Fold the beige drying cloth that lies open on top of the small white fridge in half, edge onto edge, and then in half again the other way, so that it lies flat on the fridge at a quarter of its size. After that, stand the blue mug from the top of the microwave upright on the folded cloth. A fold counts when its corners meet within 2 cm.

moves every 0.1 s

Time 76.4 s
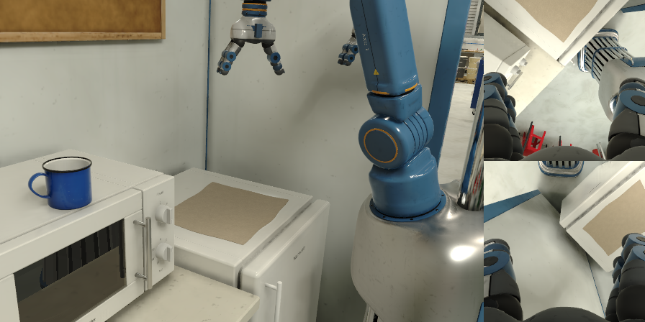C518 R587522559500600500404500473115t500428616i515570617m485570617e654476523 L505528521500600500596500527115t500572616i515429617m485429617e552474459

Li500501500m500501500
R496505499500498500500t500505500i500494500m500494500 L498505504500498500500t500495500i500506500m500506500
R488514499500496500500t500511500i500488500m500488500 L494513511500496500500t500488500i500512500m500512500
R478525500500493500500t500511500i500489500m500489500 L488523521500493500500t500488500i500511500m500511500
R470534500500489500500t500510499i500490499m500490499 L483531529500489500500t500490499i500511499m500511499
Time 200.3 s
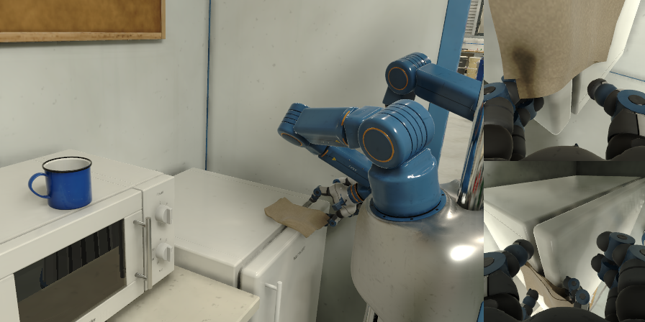C518 R591643593436572524559568456065t500455616i515543617m485543617e615530555 L568640570432560543445420525050t500537616i515464618m484464618e541567540

L496493498497500496500
L496493499497500495500
L497496499498500496500
L499498499
hold
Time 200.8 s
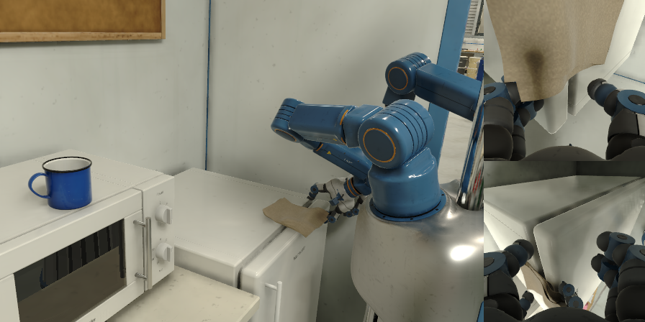C518 R591642593436572524559568456065t500455616i515543617m485543617e615530555 L567638570436565541440424527050t500537616i515464618m484464618e536564538

hold
L499500498503499497500t500497500i500504500m500504500
L498500495505498495500t500495500i500506500m500506500
L497499494506497494500t500495500
L497498495506497493500t500495500i500506500m500506500
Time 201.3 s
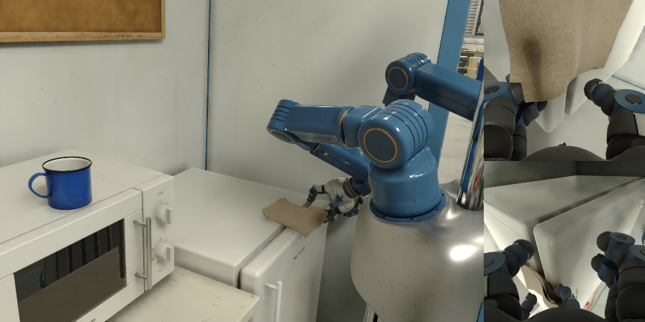C518 R591642593436572524559568456065t500455616i515543617m485543617e615530555 L566638568439566543435427521042t500533616i515468618m484468618e533564536

L498498496506498493500t500495500i500506500m500506500
L499499497506498493500t500495500i500506499m500506499
L500499498506497493500t500495500i500507499m500506499
L500499498505497494500t500495500i500506500m500506500
L501500498503499496500t500495500i500505500
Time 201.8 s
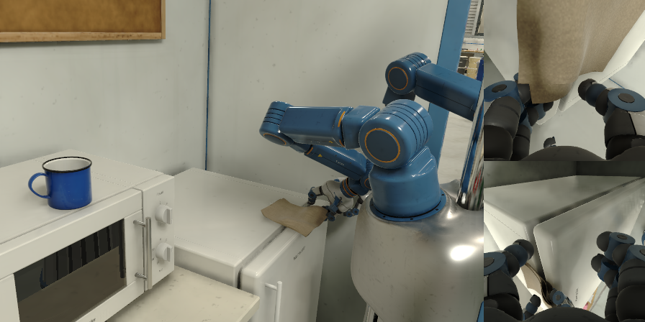C518 R591643593436572524559568456065t500455616i515543617m485543617e615530555 L566637567445568548426434509028t500526616i515475618m484476617e527565532

L502502499t500495500i500505500m500505500
L502502499t500495500i500506500m500506500
L503501499t500495500i500506500m500506500
L503501499t500495500i500506500m500506500
L502502499t500495500i500506500m500506500
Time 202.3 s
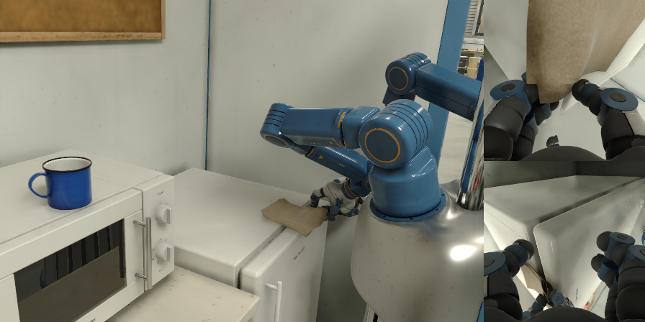C518 R591642593436572524559568456065t500455616i515543617m485543617e615530555 L567638566446569549425435509013t500519616i515483618m484483618e528566532

L502502499t500495500i500508502m500508502
L502501500t500495500i500508502m500508502
L503501500t500494500i500509500m500508500
L503502499t500494500i500508498
Lt500494499m500506497
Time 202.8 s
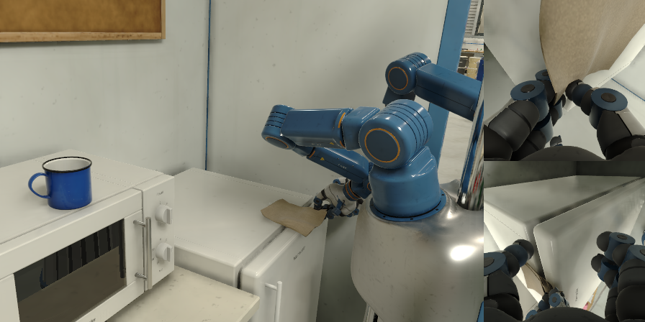C518 R591643593436572524559568456065t500455616i515543617m485543617e615530555 L568639566446569549425435509000t500512616i515491620m484492620e529567532

Lt500494499i500505498
Lt500494500
Lt500495500
Lt500495499
Li499499500
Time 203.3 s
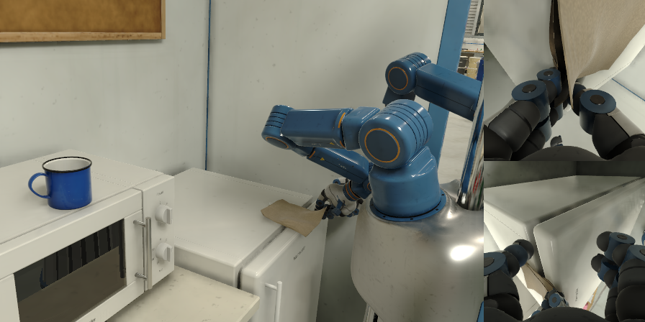C518 R591643593436572524559568456065t500455616i515543617m485543617e615530555 L568639566446569549425435509000t500507617i516491620m484493619e529567532

Lt500494496i499502499m501500500
Lt500488492i499508496m501505497
Lt500483488i499513493m501510495
Lt500484488i499514492m500511494
hold
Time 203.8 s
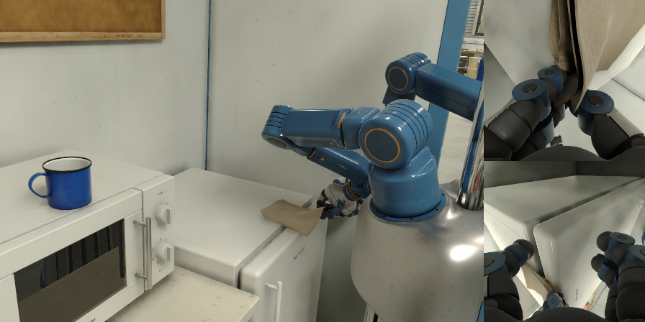C518 R591643593436572524559568456065t500455616i515543617m485543617e615530555 L568639566446569549425435509000t500504615i518493619m484495618e529567532

hold
Lt500486489i496513492m502510494
hold
Lt500487490
hold
hold
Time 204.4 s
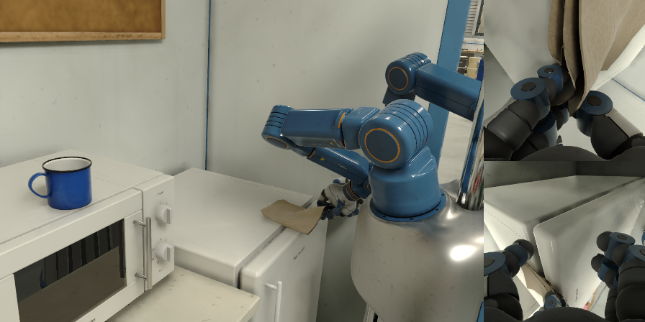C518 R591643593436572524559568456065t500455616i515543617m485543617e615530555 L568639566446569549425435509000t500501614i520495618m482499616e529567532

R498501497 L497493499500499500500
R496502494 L494487497
R494502490 L490485495499498497500
R493502487501500500500 L487485494497495494500
R492503486 L484486493496492491500
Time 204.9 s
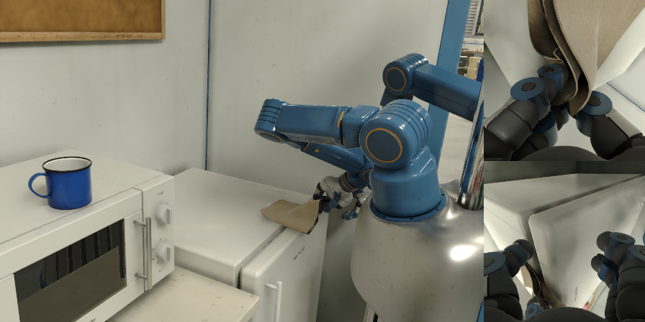C518 R588644588436572525559568457065t500455616i515543617m485543617e612531553 L564633564448573544420440506000t500501614i521495618m482499616e523563529

R490503485502500500500 L481488492495490489500
R490503485 L480489491494490488500
R490502485501501501500 L480489491493490488500
R491503485501501501500e484505487 L480489492493489488500
R492503485502500500500e479506482 L481490492494489488500
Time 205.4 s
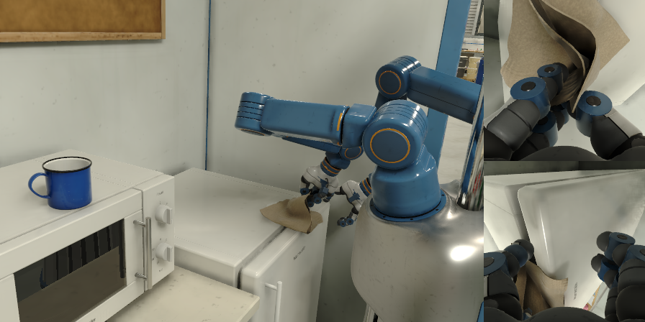C518 R583646580435571527558570458065t500455616i515543617m485543617e606533548 L553627559460588525409460494000t500501613i521495618m482499616e510556514

R492502487e483506485 L483491492495491489500
R493502489501500500500 L486492493496493491500
R496501493 L492495497497496495500
L498498499499498498500
L500500500
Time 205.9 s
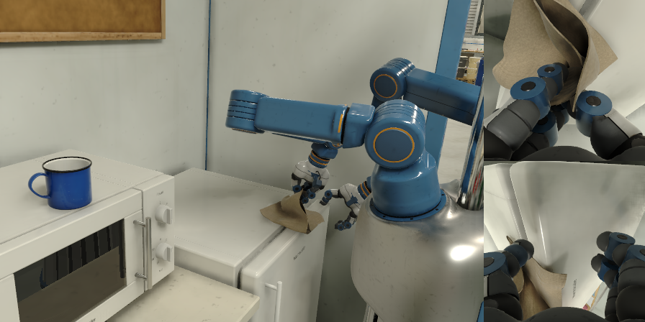C518 R581646576435571528558570459065t500455616i515543617m485543617e601534543 L548624557468593518405470487000t500501613i521495618m482499616e504553505

hold
hold
hold
hold
R493500493e490503489 Lt500490493i494510495m503505497
R486500486e481504478 Lt500493496i494507497m503502499
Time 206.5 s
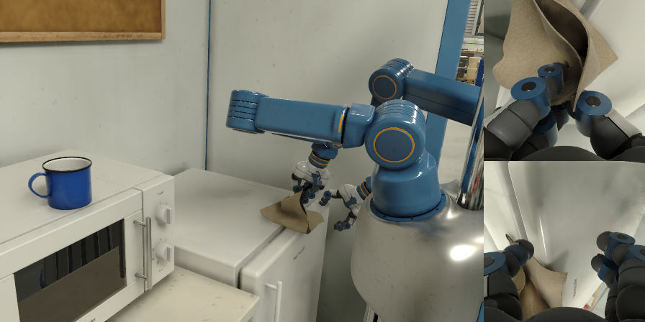C518 R579646574435571528558570459065t500455616i515543617m485543617e599534541 L548624557468593518405470487000t500501614i521495618m482499616e504553505

R483500482e483503479 L500499499t500495497i494505498m503500500
R482500483e488500483 Lt500497497i494506497
R481499490e491499486 Lt500498499i493505498
R481498497e495498491 Lt500499499m503500500
R482498502 Li493503498
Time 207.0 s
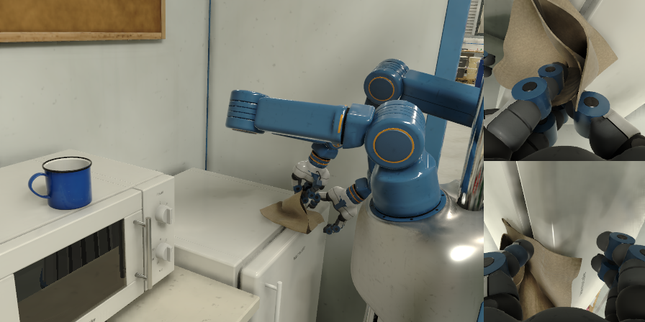C518 R570646568435571528558570459065t500455616i515543617m485543617e593534532 L548624557468593518405470487000t500501614i522495618m482498617e504553505

R484498505 Li493503499
R489494505 Lt500499500m503499501
R493490504
R497488502
R499487500 Lt500500499
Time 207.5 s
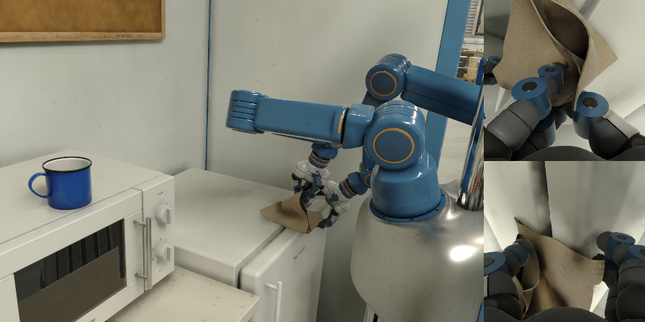C518 R564642570435571528558570459065t500455616i515543617m485543617e593531531 L548624557468593518405470487000t500501614i522495618m482497617e504553505

R500487499 Li494503499
R500489500
R500493500 Lt500499500
hold
hold
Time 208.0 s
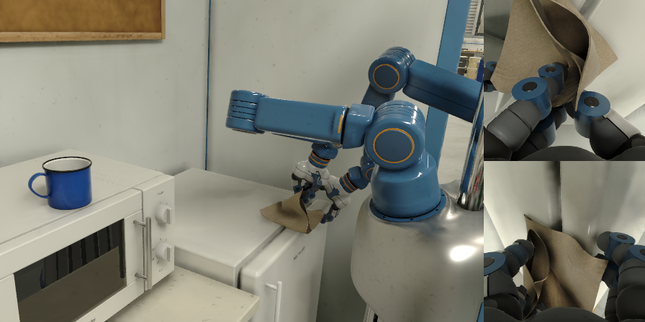C518 R564638570435571528558570459065t500455616i515543617m485543617e594526530 L548624557468593518405470487000t500501615i522495618m482497617e504553505

hold
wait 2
R500499498503499499500t500504500i500496500m500496500
R500499497505498497500t500505500i500495500m500495500
R500500496506498496500t500505500i500495500m500495500
R500500495507498496500t500505500i500495500m500495500e486506477
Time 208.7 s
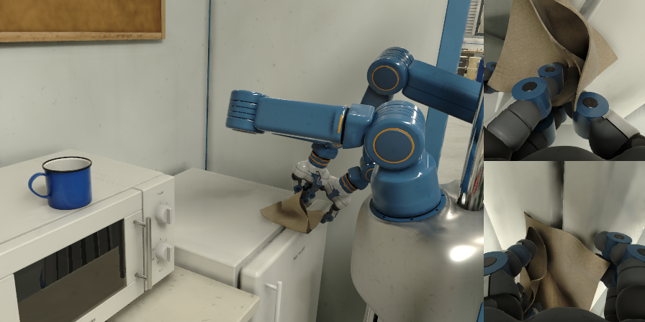C518 R564638569437571531562570465058t500459616i515540618m485540617e592527526 L548624557468593518405470487000t500501615i522495618m482497617e504553505

R500500496507498496500t500505500i500495500m500495500e485508474
R499500496506499496500t500505500i500495500m500495500e487509476
R499500496506499496500t500506500i500495500m500495500e488508476
R500500496506498496500t500506500i500495500m500495500e489510476
R500500497507498496500t500506500i500495500m500495500e490510475
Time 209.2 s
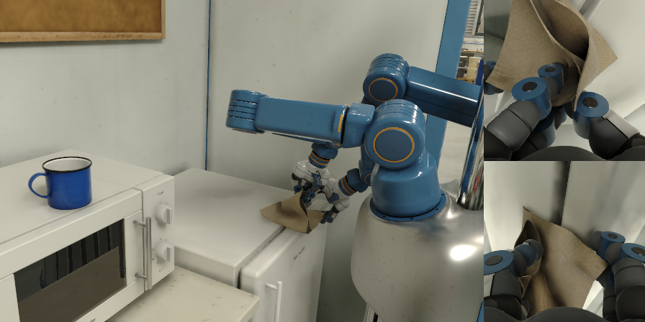C518 R564638567441571538568570476045t500466616i515533618m485533617e585531512 L548624557468593518405470487000t500501615i522495618m482497617e504553505

R500499497506498497500t500506500i500495500m500495500e491510476
R501500498504499498500t500506500i500499500m500495500
R502501499t500506500m500495500e496508490
R503502499t500506500m500495500e496509490
R503502499t500506500m500495500e497508492
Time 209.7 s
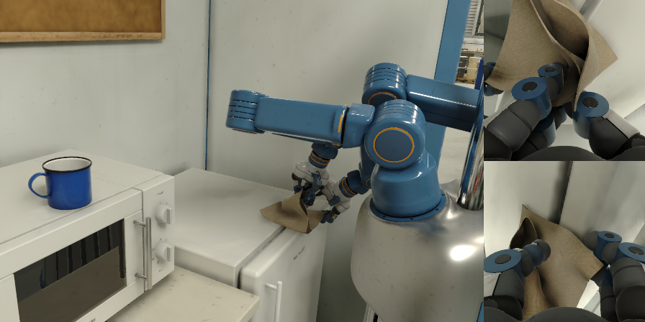C518 R565638566442570541570569481032t500474616i515531618m485527618e582536503 L548624557468593518405470487000t500501615i522495618m482497617e504553505

R502502498t500506500m500495500e498506495
R502502499t500506500m500494500
R502502499t500506500m500494500
R503502499t500506500m500494500
R503501499t500506500m500494500
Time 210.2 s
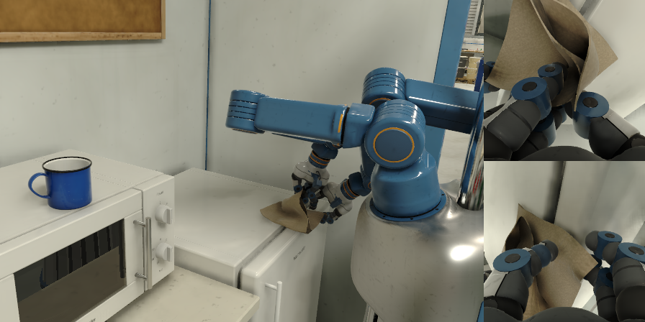C518 R566640566442570541570569481022t500482616i515531618m485521618e582538502 L548624557468593518405470487000t500501615i522495618m482497617e504553505

R502502499t500506500m500494500
R502502499t500506500m500493501
R503502499t500506499m500492502
R503502499t500507499m500492501
R502501499t500506500m500492499
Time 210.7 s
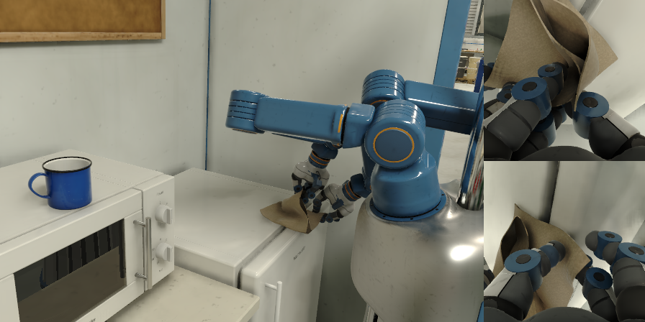C518 R567641566442570541570569481010t500490616i515531618m485514621e581539502 L548624557468593518405470487000t500501615i522495618m482497617e504553505

R501500499t500505500
Rt500504499m500494497
Rt500503499
Rt500504497i500498499m501496498
Rt500507496i500496499m501494497
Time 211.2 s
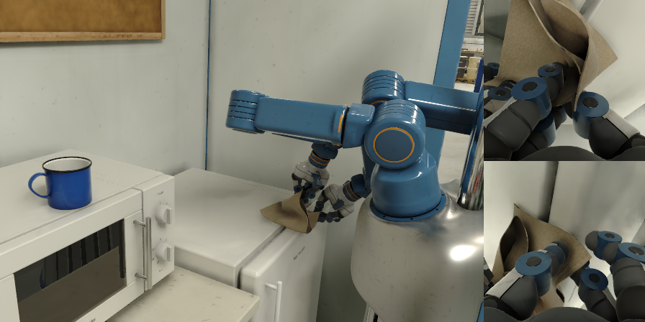C518 R567641565442570541570569481006t500493617i515531618m484512621e581539502 L548624557468593518405470487000t500501615i522495618m482497617e504553505

Rt500509494i500494498m501491496
Rt500508495
hold
hold
hold
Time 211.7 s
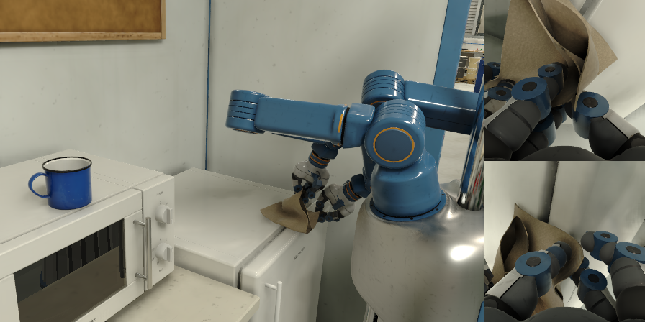C518 R567641565442570541570569481000t500496615i515526616m483512621e581539502 L548624557468593518405470487000t500501615i522495618m482497617e504553505

R501492500496504500500 L496493504500498499500
R501483501492508501500 L492486509500495497500
R501477502489511501500 L490482512500494496500
R501474502488512501500 L489481513500493496500
R501472502487513501500 L488479514500492496500e497495494
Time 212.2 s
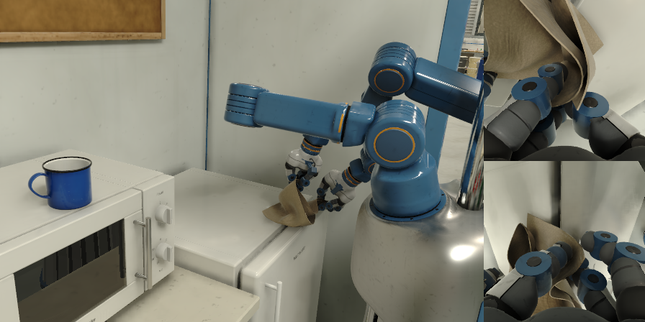C518 R568630566448577538564564457000t500497615i515526616m482512621e586524507 L543616562472595515406476477000t500501615i522495618m482497617e503548503

R502472502487513501500 L488479515500492495500
R502472502487513501500 L488479515500493495500
R501472501487513502500 L487478515500492496500
R502473502488513501500 L488478515500492496500
R502472502488513501500 L489477515500492496500
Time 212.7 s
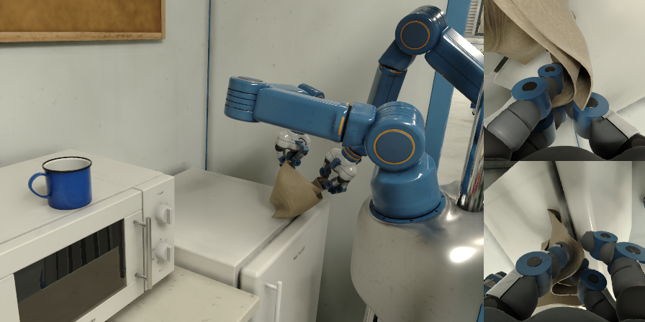C518 R569617567455584531550553431000t500497615i515526616m482512621e603502518 L537605570478597512408484465000t500501615i522495618m482497617e503544501

R502471502488513501500 L489477515501492497500e502493503
R502471503489514501500 L490477516501491498500e503494505
R502471503490515501500 L491477516501491498500e504493506
R503470502490515500500 L491476517502491498500
R503468503490515500500 L492474517503490498500
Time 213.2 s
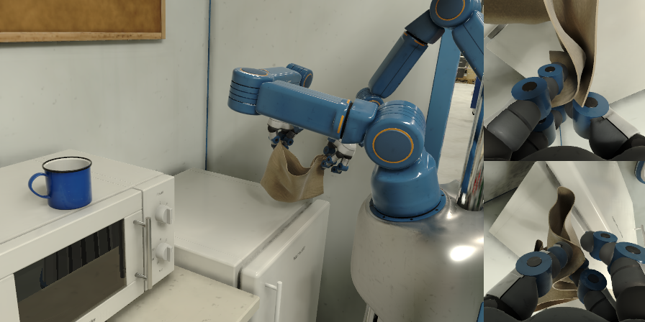C518 R570599569463590525525535410000t500497615i515526616m482512621e627488530 L530591579482598511415490448000t500501615i522495618m482497617e505540504

R504469503491515500500 L493474517502490499500
R504469503492515500500 L493474518502490500500
R503469502492516499500 L494474518503490500500
R503469502492516499500 L494474517503489500500e510492512
R503469502492516499500 L494474517503489500500
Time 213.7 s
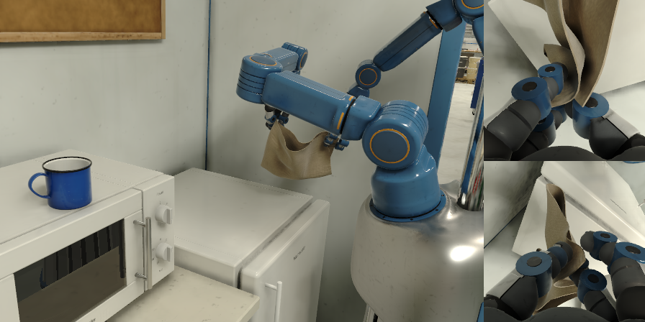C518 R572582570471594520497520402000t500497615i515526616m482512621e642484532 L526577589480597511427493431000t500501615i522495618m482497617e510534510

R503469503492516499500 L494475518503490500500
R504468503492517499500e506493492 L494474518503490500500
R504468503493517499500 L494474517503490500500
R503468503493516499500 L494474517503490500500
R504470503493516499500 L495476517503490500500
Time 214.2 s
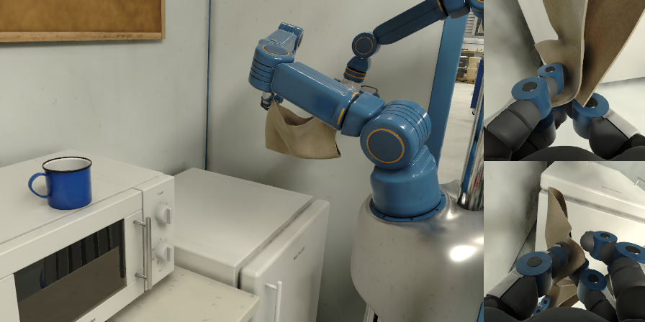C518 R574566572478596515469508405000t500497615i515526616m482512621e646480529 L523564598479597512440497420000t500501615i522495618m482497617e517528518

R503471503493515499500 L495477516503491500500
R503476503494512499500 L496481512502493501500
R502483501496509500500 L497487508502494501500
R501491500498505500500 L498493504
L499497501
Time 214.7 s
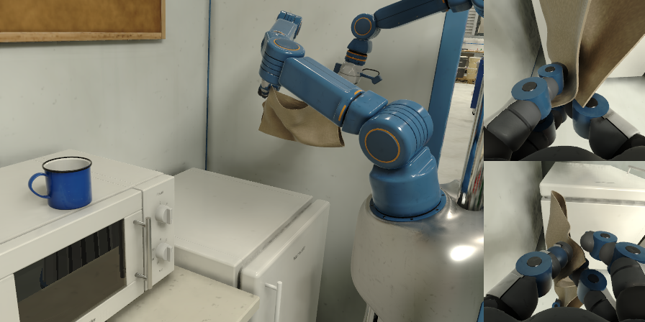C518 R575555573482598510451500413000t500497615i515526616m482512621e647479527 L521555604476596513451500413000t500501615i522495618m482497617e523524523

hold
hold
hold
hold
hold
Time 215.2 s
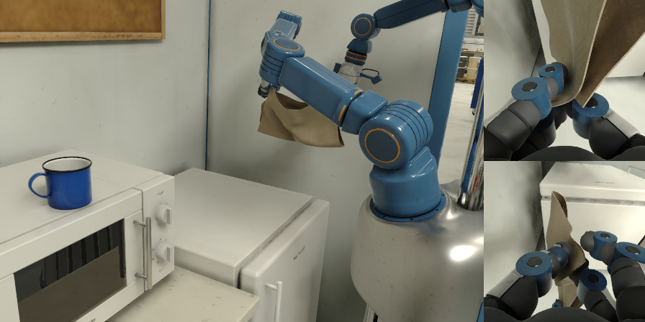C518 R575555574482598510451500413000t500497615i515526616m482512621e647479528 L521555604476596513451500413000t500501615i522495618m482497617e524524523

hold
hold
hold
hold
hold
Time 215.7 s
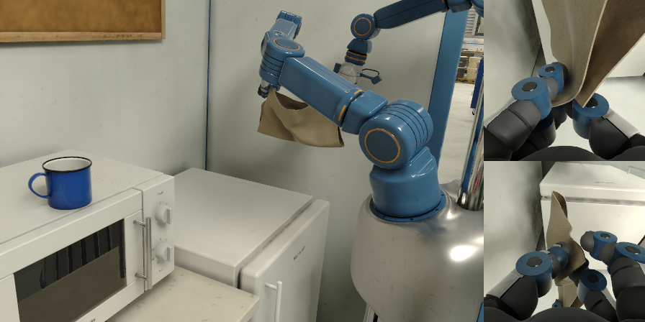C518 R575555574482598510451500413000t500497615i515526616m482512621e647479528 L521555604476596513451500413000t500501615i522495618m482497617e523524523

hold
hold
R494505492 L494504492
R486510482 L486509482
R478516472 L478513473500500499500e473507474
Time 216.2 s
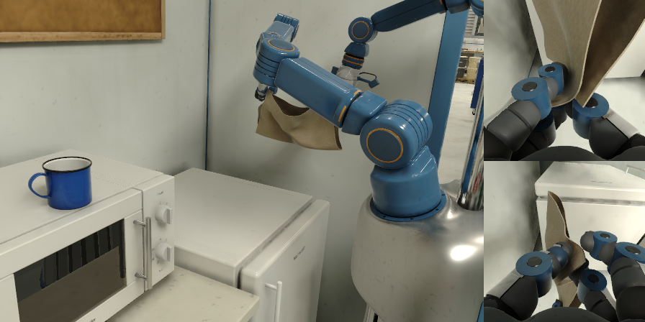C518 R572557570482598510451500413000t500497615i515526616m482512621e645479527 L518558600476596513451500413000t500501615i522495618m482497617e520525519

R474519467 L474516467e470508468
R473521465 L473518465e471507464
R473521465 L473518464e474505462
R473522464 L473519464e477507462
R472522465 L473520465
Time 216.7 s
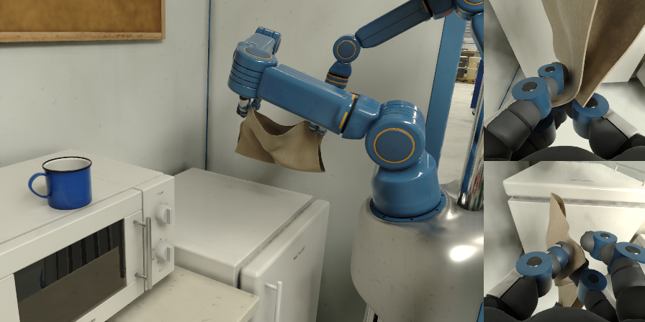C518 R558569551482598510451500413000t500497615i515526616m482512621e633481522 L504567581477596513451500413000t500501615i522495618m482497617e505529498

R474524467 L474522467
R478526470 L477524470
R481528474 L480526474
R483529476 L483528476e490515475
R485530479 L484530479
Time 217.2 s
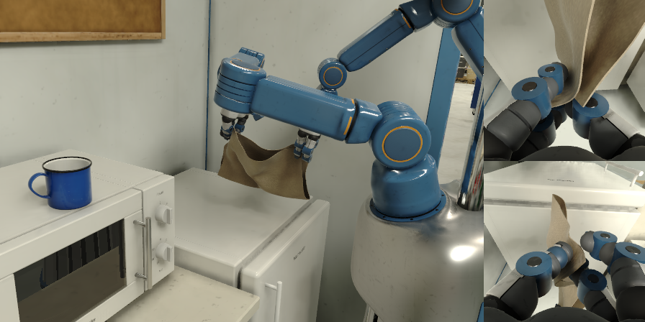C518 R546585533482598510451500413000t500497615i515526616m482512621e619487516 L492583564477596513451500413000t500501615i522495618m482497617e498534481

R487530481 L486531482
R490531486 L490532486499500500500
R495532492499500501500e481515497 L496532492
R503529504497500501500e490513508 L503529503497500501500
R510525513495500502500 L510525513496500501500
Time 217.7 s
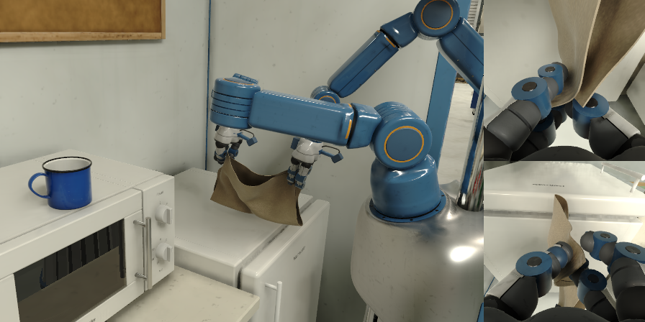C518 R543601529482598509451499413000t500497615i515526616m482512621e608494515 L489599559477597511451498413000t500501615i522495618m482497617e496542476

R514522519494500502500 L514522519495500500500
R516520520495500502500 L515520520495500500500
R515519519495499502500 L515519519495499501500e508514532
R515519519495500502500 L515519518495499501500e509514530
R515520519495500503500 L515519519495500501500e510514529
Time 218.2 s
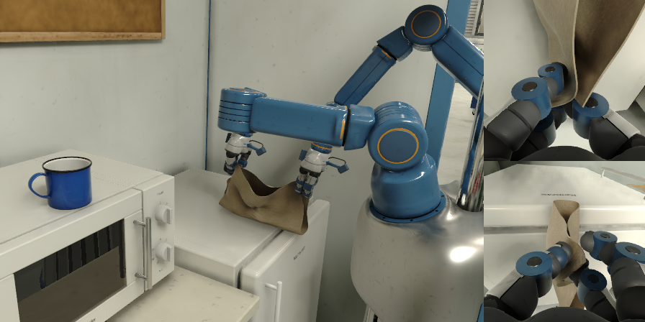C518 R551613541478597498451487414000t500498615i515526616m482512621e612501531 L497611571476597501451489413000t500501615i522495618m482497617e500549493

R515520519495500502500 L514519520496500501500
R515520518495500502500 L514520518496500501500
R514519517495500502500 L514519517496500501500
R514518517495499502500 L514518517496500501500
R515519517495499501500 L514519517496500501500
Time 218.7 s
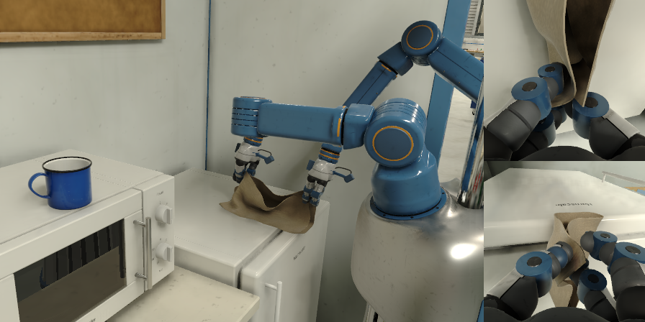C518 R559624551475596488453477415000t500498615i515526616m482512621e619510548 L504622582475597492452481415000t500501615i522495618m482497617e507556509

R514519517495500501500 L514519517497500501500
R514519516496500502500 L514518517497500501500
R514518516496500502500 L514517515497500501500
R514516515496500501500 L513516515497500501500
R513515514 L512515514
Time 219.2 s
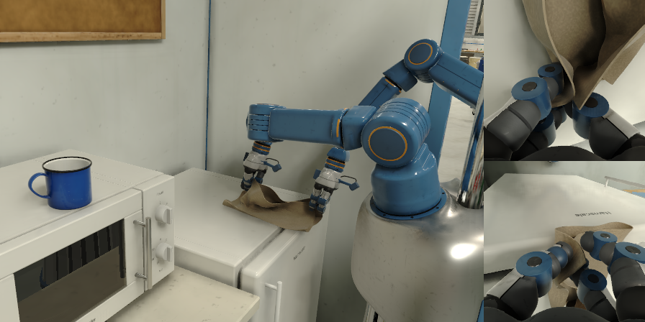C518 R566635561473594480453469417000t500498615i515526616m482512621e628522560 L511632591474595486452475416000t500501615i522495618m482497617e517563522

R511513513 L511514513
R510512511 L509512511
R509510509 L508510510
R505506506 L505505506
hold
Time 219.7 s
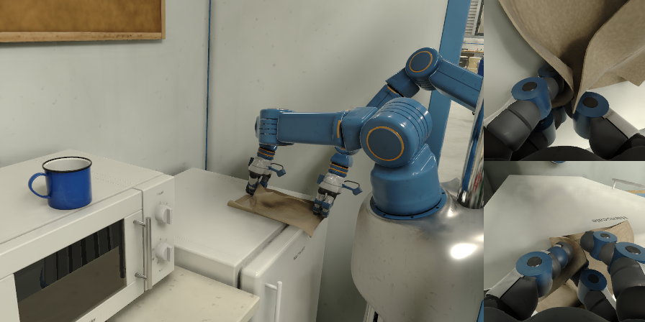C518 R570640566473594480453469417000t500498615i515526616m482512621e631528564 L515638596473595486452475416000t500501615i522495618m482497617e524567529

hold
hold
hold
hold
hold
hold
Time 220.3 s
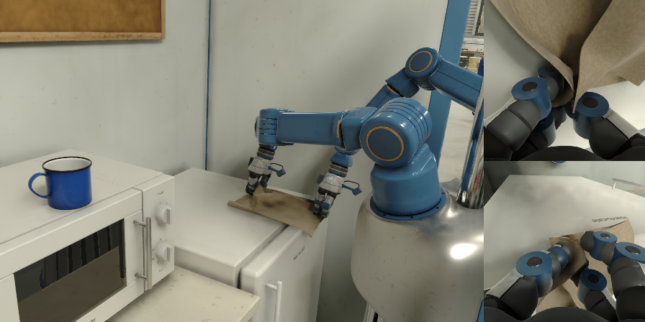C518 R570640566473594480453469417000t500498615i515526616m482512621e631528564 L515637596474595487452475416000t500501615i522495618m482497617e524567529

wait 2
Lm502499500
L500498500t500503501i494500500m502497501
L500497500t500514503i494490502m502487503
L500497500t500524503i494481501m502478502
L500498499t500525501i494479499m502477500
